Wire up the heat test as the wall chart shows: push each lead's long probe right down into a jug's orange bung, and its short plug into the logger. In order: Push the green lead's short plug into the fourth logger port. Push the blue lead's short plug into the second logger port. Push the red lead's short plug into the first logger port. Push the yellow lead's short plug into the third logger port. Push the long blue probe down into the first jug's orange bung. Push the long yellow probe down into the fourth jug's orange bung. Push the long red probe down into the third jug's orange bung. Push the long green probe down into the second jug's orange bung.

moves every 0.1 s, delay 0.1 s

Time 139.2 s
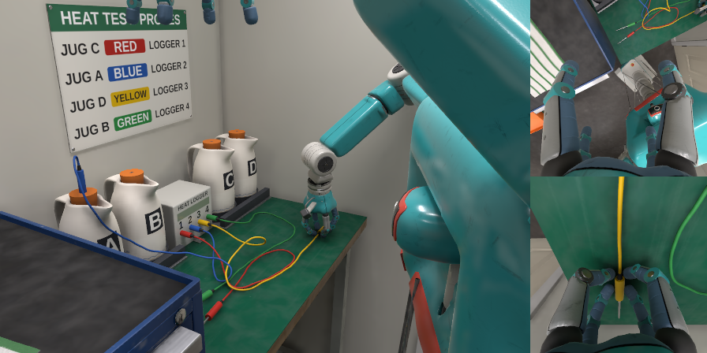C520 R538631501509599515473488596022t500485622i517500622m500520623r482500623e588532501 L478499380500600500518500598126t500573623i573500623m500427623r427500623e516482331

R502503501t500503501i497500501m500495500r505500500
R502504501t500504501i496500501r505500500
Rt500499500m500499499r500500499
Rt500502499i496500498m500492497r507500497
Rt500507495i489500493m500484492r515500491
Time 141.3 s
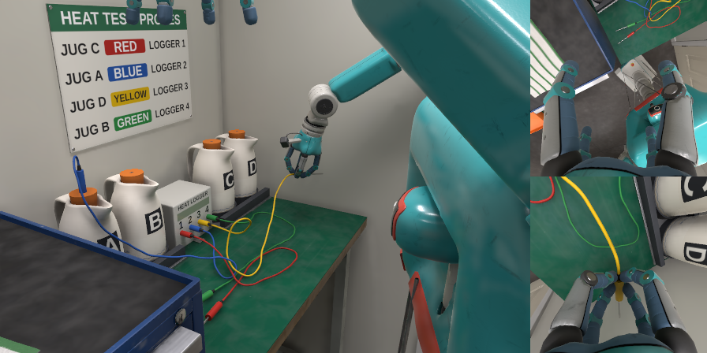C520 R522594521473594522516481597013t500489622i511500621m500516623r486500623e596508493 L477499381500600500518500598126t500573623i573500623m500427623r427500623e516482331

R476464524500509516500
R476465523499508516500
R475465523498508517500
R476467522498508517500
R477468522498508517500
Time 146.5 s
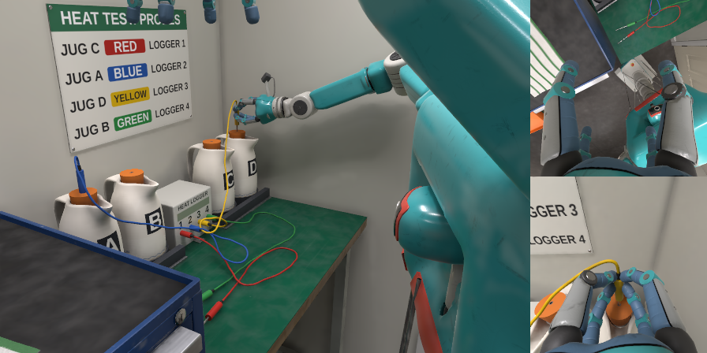C520 R481563560412516545542571556013t500489622i511500621m500515623r487500623e584527501 L478498380500600501518499598126t500573623i573500623m500427623r427500623e516481331

R501524503
R501518502
R501517502
hold
hold
R501508503
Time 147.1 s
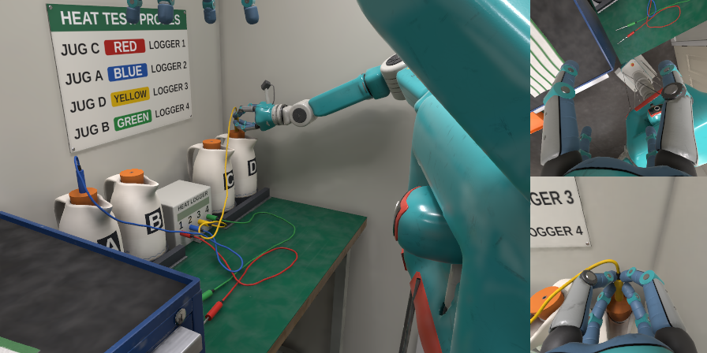C520 R481567561412516545542571557012t500489622i511500621m500515623r487500623e582529501 L478498380500600501518499598126t500573623i573500623m500427623r427500623e516481331

R501501503
R501497503
R501496502
R501496501
hold
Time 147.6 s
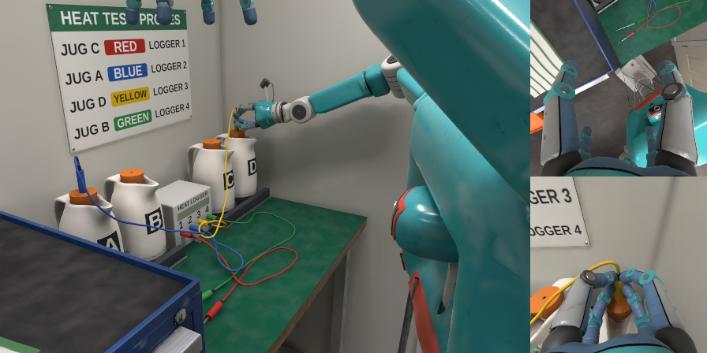C520 R481567561413519545544571555012t500489622i511500621m500515623r486500623e583528501 L477499381500600500518500598126t500573623i573500623m500427623r427500623e516481331

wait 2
R501498500t500510494i486500492m500482489r518500489
R501498499500500500500t500499498i499500497m500494495r506500495
R503498498t500486501i513500502m500508500r491500500
R506497496t500482501i518500502m500513500r486500500
R512496492t500482502i519500503m500515501r485500501
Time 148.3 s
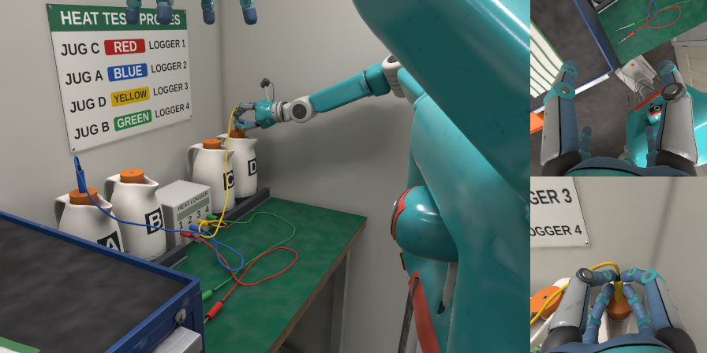C520 R482566561413519545544571555021t500483622i515500621m500518622r482500623e583527501 L477499381500600500518500598126t500573623i573500623m500427623r427500623e516481331

R518497486500500499500t500492501i510500501m500510501r489500500
R522496473499498496500m500504500r496500500
R525495462498495492500t500501500
R522497458498493488500
R515500459497491485500r501500500
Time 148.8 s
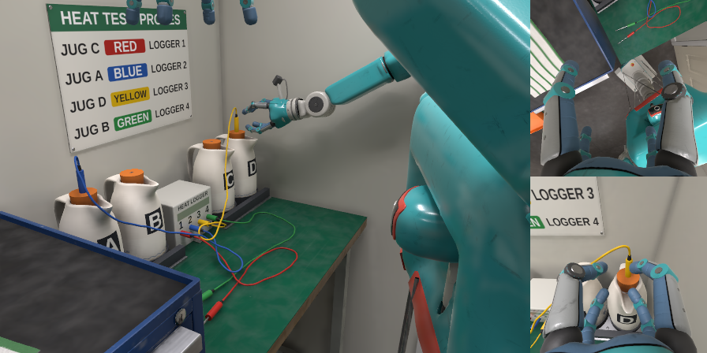C520 R493565547413527541548568556044t500471623i529500623m500529623r470500623e593516497 L477499381500600500518500598126t500573623i573500623m500427623r427500623e516481331

R508502462497489485500
R505504463497488485500
R504506462498488486500
R502508461498487487500
R500510460498486488500
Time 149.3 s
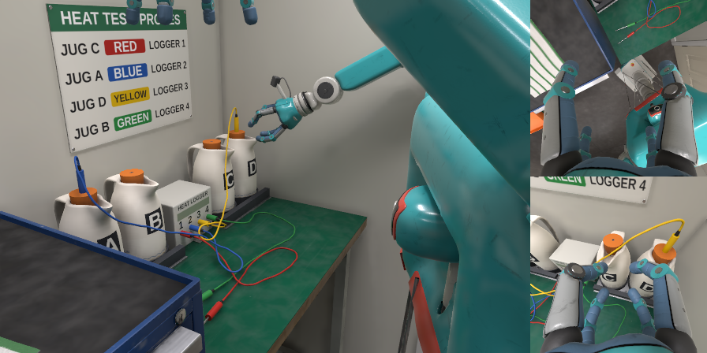C520 R497568526418553521553556563044t500471623i529500623m500529623r471500623e600507492 L477499381500600500518500598126t500573623i573500623m500427623r427500623e516481331

R498511460498485489500
R496513460499485490500
R495514460500484491500
R495516461500483492500
R494516460500483493500
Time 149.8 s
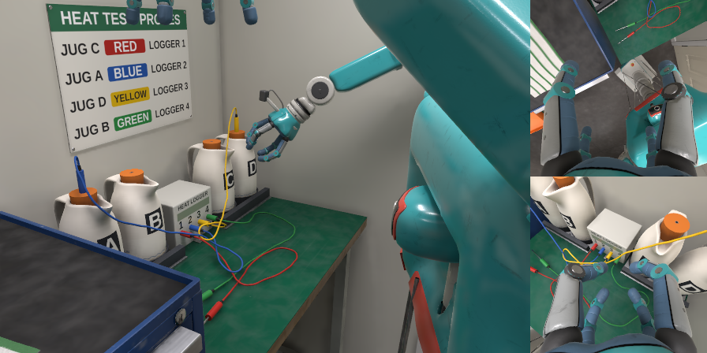C520 R495577504427569498543548576044t500471623i529500623m500529623r471500623e599509493 L477499381500600500518500598126t500573623i573500623m500427623r427500623e516481331

R493516461501483494500
R492517462501482494500
R491518462502482495500
R491519463502483496500
R491519462503482496500
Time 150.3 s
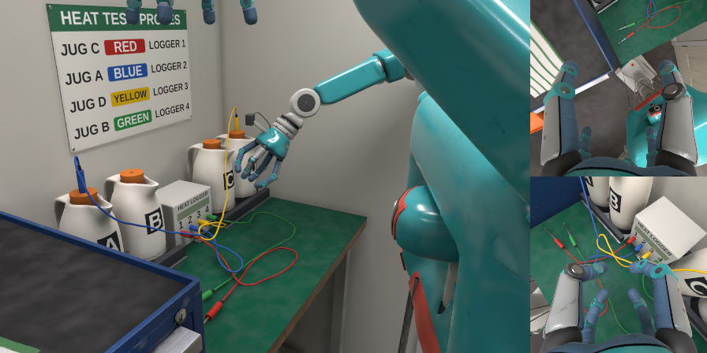C520 R490587482440577477521542588044t500471623i529500623m500529623r471500623e590517498 L477499381500600500518500598126t500573623i573500623m500427623r427500623e516481331

R491518462504482496500
R491519463504483497500
R491519462504482497500
R491519463505483497500
R491520462506483497500
